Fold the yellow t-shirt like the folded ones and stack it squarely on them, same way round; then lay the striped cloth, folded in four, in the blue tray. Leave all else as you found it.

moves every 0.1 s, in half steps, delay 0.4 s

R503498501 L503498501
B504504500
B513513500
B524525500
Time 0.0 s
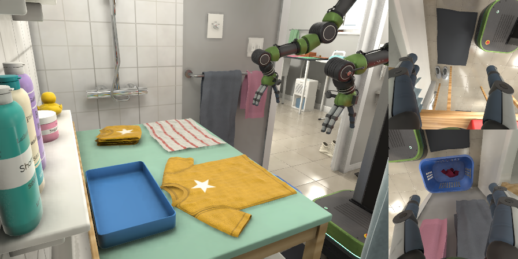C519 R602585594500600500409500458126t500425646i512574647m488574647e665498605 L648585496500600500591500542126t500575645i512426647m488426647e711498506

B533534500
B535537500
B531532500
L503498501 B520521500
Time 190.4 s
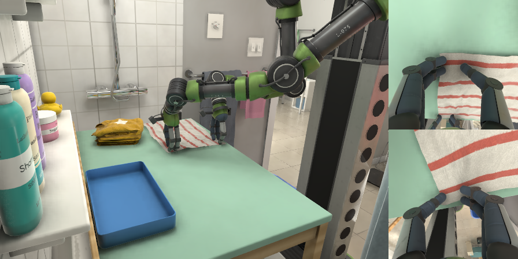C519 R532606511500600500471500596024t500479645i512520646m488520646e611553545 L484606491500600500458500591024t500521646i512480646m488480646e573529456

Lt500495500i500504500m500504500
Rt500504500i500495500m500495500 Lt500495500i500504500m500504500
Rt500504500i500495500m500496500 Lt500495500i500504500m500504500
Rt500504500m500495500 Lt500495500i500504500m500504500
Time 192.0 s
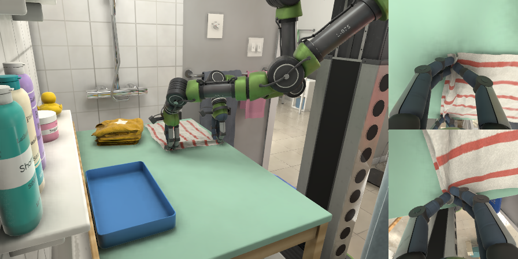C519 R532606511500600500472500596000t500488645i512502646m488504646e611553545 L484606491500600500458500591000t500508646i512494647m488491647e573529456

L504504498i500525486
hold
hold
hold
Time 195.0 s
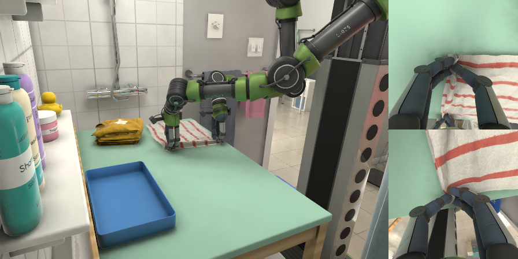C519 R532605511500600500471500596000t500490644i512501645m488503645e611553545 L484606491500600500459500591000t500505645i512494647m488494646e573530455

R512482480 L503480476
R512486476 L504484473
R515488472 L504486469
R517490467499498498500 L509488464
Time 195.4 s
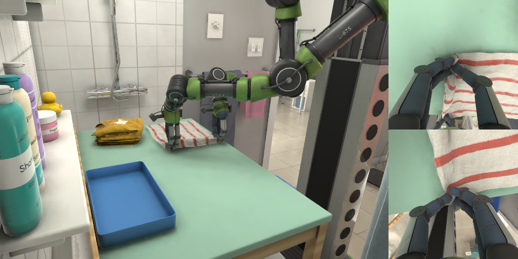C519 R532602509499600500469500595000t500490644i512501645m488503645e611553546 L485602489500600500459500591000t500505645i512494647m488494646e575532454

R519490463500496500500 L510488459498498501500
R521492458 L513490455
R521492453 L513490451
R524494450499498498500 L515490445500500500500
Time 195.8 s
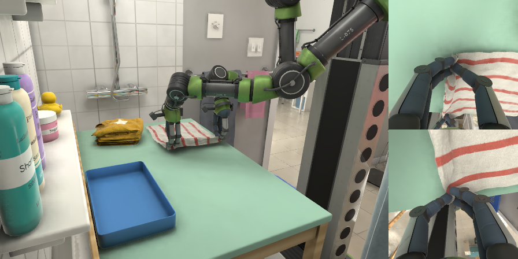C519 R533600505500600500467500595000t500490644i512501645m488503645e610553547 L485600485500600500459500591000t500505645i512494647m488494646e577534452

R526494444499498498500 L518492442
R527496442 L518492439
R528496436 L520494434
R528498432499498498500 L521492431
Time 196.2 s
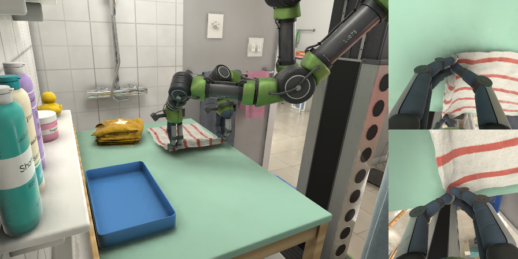C519 R535598499499600500466500594000t500490644i512501645m488503645e609553549 L488599478500600500458500591000t500505645i512494647m488494646e580537449

R531498428500496500500 L523494426
R529498429 L523494426
R525498447 L518496444
hold
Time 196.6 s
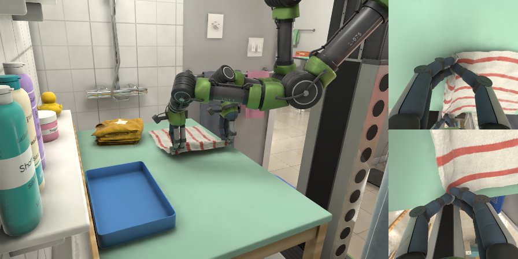C519 R538598489500600500466500594000t500490644i512501645m488503645e606554550 L491598469501600500458500591000t500505645i512494647m488494646e584540445

hold
R507500496499500498500
hold
hold
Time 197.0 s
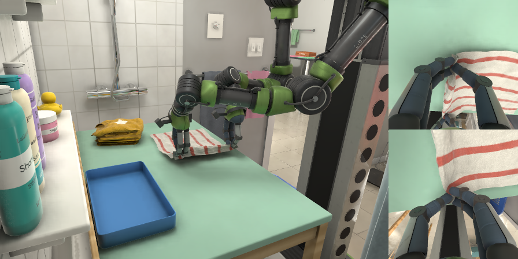C519 R541598480499600500464499593000t500490644i512501645m488503645e602554550 L494598460501600500458500591000t500505645i512494647m488494646e587542441

R512498483502498499500 L507496478501500502500
R518496464 L514494461502500504500
R523492448504498500500 L520490447504500503500
R525490443505498502500 L522486442504500504500
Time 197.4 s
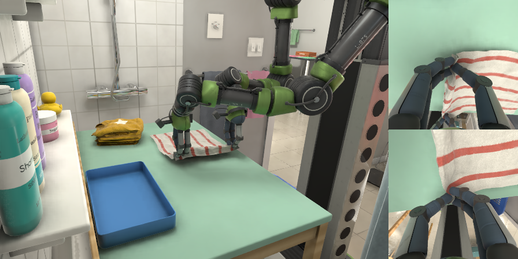C519 R542598479500600500464500593000t500490644i512501645m488503645e602554550 L494598459501600500458500591000t500505645i512494647m488494646e587542441

R524486441 L524484441
R523484444505496502500 L523484444504498504500
R524482445 L523482444
R525482447504496500500 L522482446504500503500
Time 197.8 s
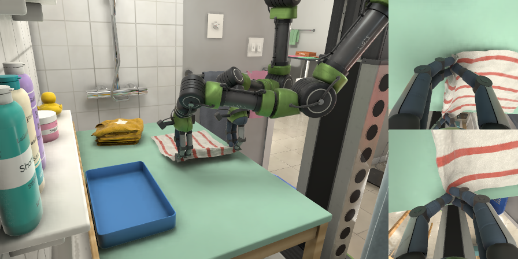C519 R544597473499600502464498593000t500490644i512501645m488503645e598555549 L496597453500600502458498591000t500505645i512494647m488494646e590544439

R523482448 L523480448505500502500
R524480450504498500500 L522478451506500504500
R523478452504498503500 L522476451
R524478454504496503500 L523476452504500503500
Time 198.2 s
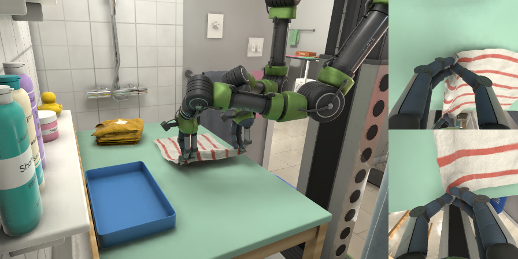C519 R547594465498600504462495592000t500490644i512501645m488503645e593555545 L500595444498600504458496591000t500505645i512494647m488494646e594545436

R522474455 L521474453504500503500
R523472457 L520472456504500503500
R521468458502498499500 L520468456504500503500
R522468460503498501500 L519466459505500502500
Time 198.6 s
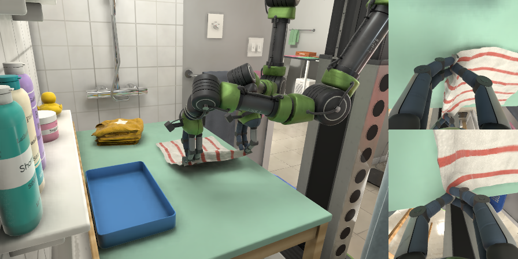C519 R550591457497600507461493592000t500490644i512501645m488503645e590555540 L503591437497600507458492590000t500505645i512494647m488494646e597546433

R520466461503496501500 L519464459505500502500
R521464462 L519462461505500502500
R519462463503496501500 L519460461504500503500
R519462468 L518462464504500503500
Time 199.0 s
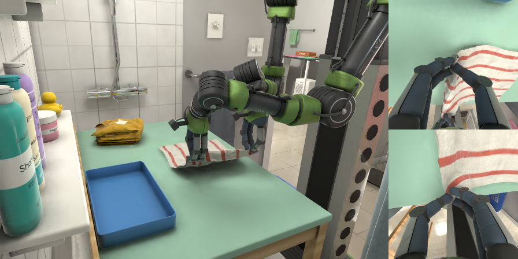C519 R553587450497600508460492591000t500490644i512501645m488503645e587555535 L506587430495599509458490590000t500505645i512494647m488494646e599547431

R515470477 L514470475
hold
R504492496
hold
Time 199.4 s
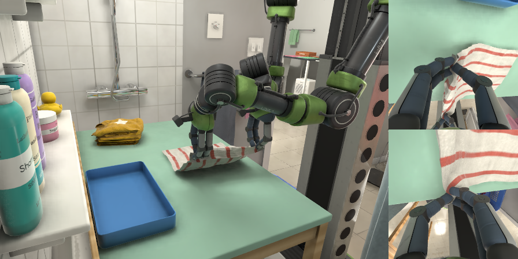C519 R555582444496600509458490590000t500490644i512501645m488503645e585554528 L508582424494599512458487590000t500505645i512494647m488494646e599547428

hold
hold
L500498500
hold
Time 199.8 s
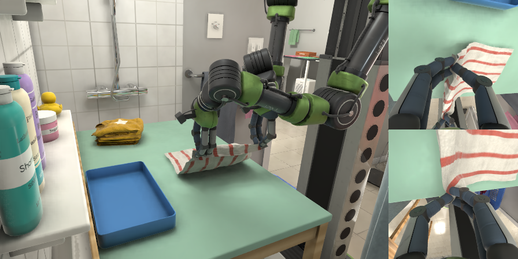C519 R556579442496599509458490590000t500490644i512501645m488503645e584554526 L510580422494599512458486590000t500505645i512494647m488494646e599547428

R499494507497500499500 L498494505498500501500
R496484518495502498500 L492482520495500498500
R490474530492504497500 L488472533489500496500
R487470540489506496500 L484468544486500494500
R482472545488506495500 L481470550486502494500
R483478547488506495500 L480476553485500492500
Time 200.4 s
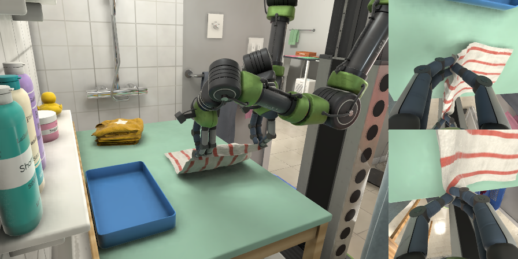C519 R556579443497600508458491590000t500490644i512501645m488503645e584554527 L509579423494599512458487590000t500505645i512494647m488494646e599547428

R482484549488506495500 L480482553486500494500
R481488550489508496500 L478488554486500494500
R480494553488508495500 L477492556486500494500
R479502556487506493500 L476500559485500492500
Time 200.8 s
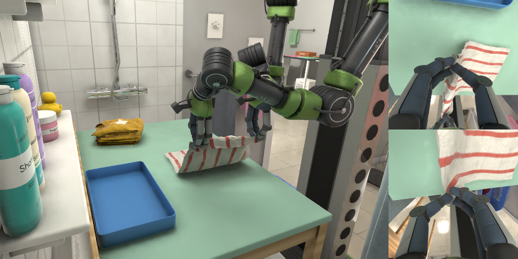C519 R553575449499600502461497592000t500490644i512501645m488503645e585555532 L506575430497600504458495591000t500505645i512494647m488494646e595546431

R476510559485506492500 L474508563483500493500
R474520565485506492500 L471518566483500493500
R474528567483506493500 L472526568483500493500
R474534569483506493500 L470532569483500493500
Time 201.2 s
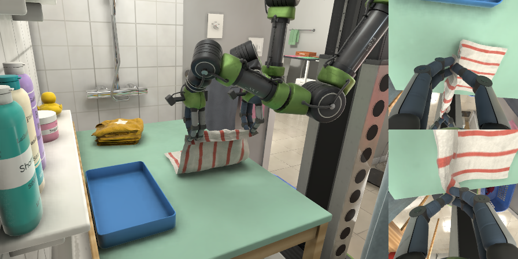C519 R550573457502600496465505594000t500490644i512501645m488503645e589555539 L503573438501600496458504591000t500505645i512494646m488494646e591544435

R474538567483506493500 L472536568483500493500
R475540562482506491500 L474540563483500493500
R477542556485506492500 L476540559483500493500
R481542550487506493500 L479540551486500494500
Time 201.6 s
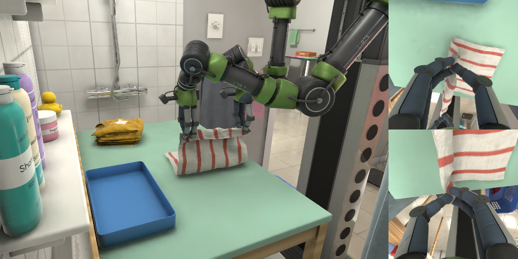C519 R546577467506599487468514594000t500490644i512501645m488503645e596555546 L498577448506599487458514590000t500505645i512494646m488494646e586541440

R482540545490504494500 L481538548488500495500
R485540541491502496500 L483538542489500496500
R486540539491502496500 L484540539492500497500
R487542536491502496500 L483540538492500497500
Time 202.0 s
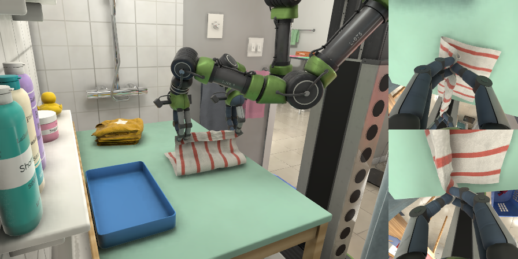C519 R542583475510597478472524593000t500490644i512501645m488503645e603554548 L494583457510597478459524588000t500505645i512494646m488494646e581537446

R489544535491502496500 L486542534492500497500
R488546533491502496500 L488542533489500496500
R490548530491502496500 L489546530489502496500
R490548525493502495500 L489546526489502496500
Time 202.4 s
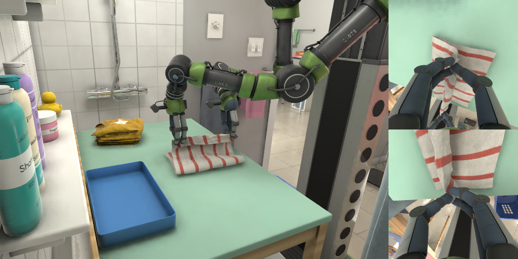C519 R539590482513595473474530592000t500490644i512501645m488503645e606554548 L492590464513596473460530587000t500505645i512494646m488494646e577534450

R494542519494502496500 L493540522
R497526513496502497500 L497526513
hold
R503504501 L503504501
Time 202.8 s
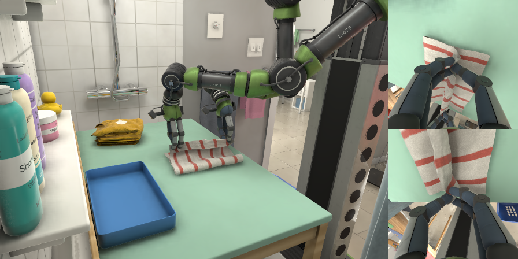C519 R537597486515593468476535591000t500490644i512501645m488503645e607554546 L489597468515593468461536585000t500505645i512494646m488494646e572529454

hold
hold
hold
R508488485 L508488485
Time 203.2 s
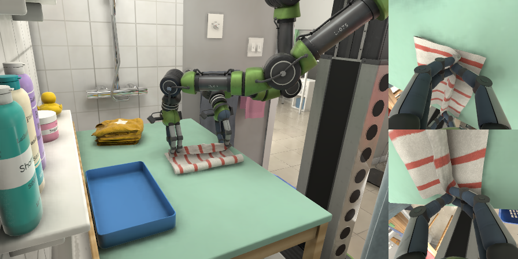C519 R536600488516593466478537590000t500490644i512501645m488503645e607554545 L489600470515593466462537585000t500505645i512494646m488494646e570527455

R515478472501498502500 L512478471500498500500
R519472461 L519472461503498501500
R520472461502498504500 L519472459
R518476464 L518478464
R516482469503498501500 L514482470503500501500
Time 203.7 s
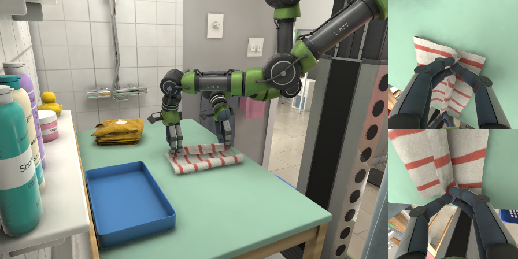C519 R537600487516593466477537590000t500490643i512501645m488503645e607554546 L489600469515593466462537585000t500505645i512494646m488494646e572528454

R512488476503498501500 L512488478
L508492485503498501500
R506498490504500503500 L506500490
R505504497 L504504496504498503500
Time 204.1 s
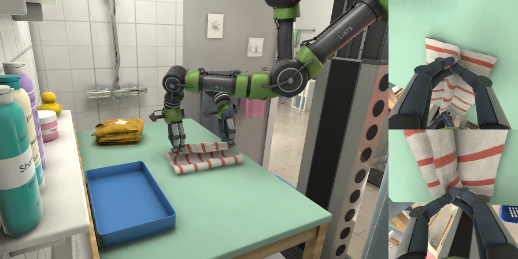C519 R539596481515593467476535590000t500490644i512501645m488503645e607554548 L491596464515593468461536585000t500505645i512494646m488494646e575532451

R505514502504500503500 L503512501504500503500
R503522505504500503500 L500520504
R499530512 L496528511504500503500
R498534514504500503500 L496534513
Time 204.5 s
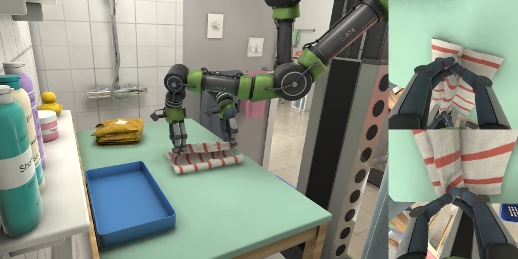C519 R540595479514594469475534591000t500490643i512501645m488503645e606554548 L492595461515594469460534585000t500505645i512494646m488494646e577534450

R497526513 L496526511504500503500
hold
hold
hold
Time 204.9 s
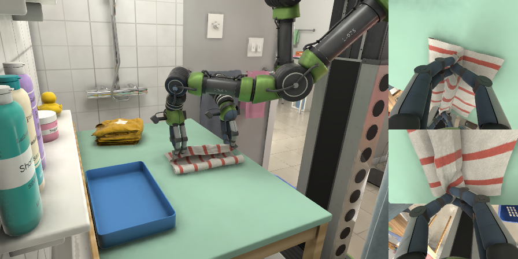C519 R540599480513595471475532591000t500490644i512501645m488503645e607554548 L492599462514595471460532586000t500505645i512494646m488494646e577534450

hold
R506474490503498501500 L504474491
R511450481 L509450482503500501500
R512430471505498502500 L512430471505500502500
